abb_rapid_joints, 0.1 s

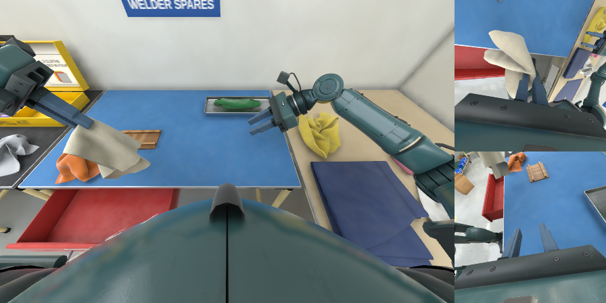R joints 55 46 -53 102 107 -65 -48, 465 -81 952, 1 80 -59, 100 -1 0, 37. L joints 84 84 -60 116 126 -93 39, 338 291 1073, 0 -52 -86, 0 -86 52, 10. Torso joints 355. Base. Head 0 52. Camera 105 0 1276, 62 0 -78, 0 -100 0
T_ROB_R: MoveAbsJ [55.0,46.3,-52.9,101.7,106.6,-65.3,-48.4], vmax, fine, tool0;
T_ROB_R: g_MoveTo 36.9;
T_ROB_L: MoveAbsJ [84.0,84.4,-59.7,116.3,126.4,-93.3,39.2], vmax, fine, tool0;
T_ROB_L: g_MoveTo 9.6;
Set_torso [354.9];
Set_base [0.0,0.0,0.0];
Set_head [0.0,51.5];

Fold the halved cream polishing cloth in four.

T_ROB_R: MoveAbsJ [53.1,46.4,-52.0,101.5,108.1,-64.0,-50.4], vmax, fine, tool0;
T_ROB_L: MoveAbsJ [86.9,76.8,-59.2,112.5,125.8,-93.8,44.2], vmax, fine, tool0;
T_ROB_L: g_MoveTo 5.7;
Set_torso [355.8];
